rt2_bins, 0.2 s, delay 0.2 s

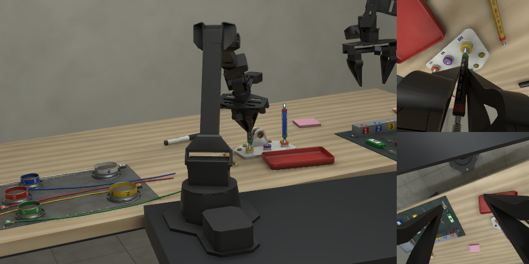R 286 -41 255, -3 -1 -100, -3 100 -1, 66. L 529 222 90, 31 -30 -90, 72 70 1, 10. Camera -1266 807 638, 93 -22 -28, -25 -97 -4

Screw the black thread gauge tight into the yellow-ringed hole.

0 128 128 128 128 128 128 0 128 128 128 126 129 74 231
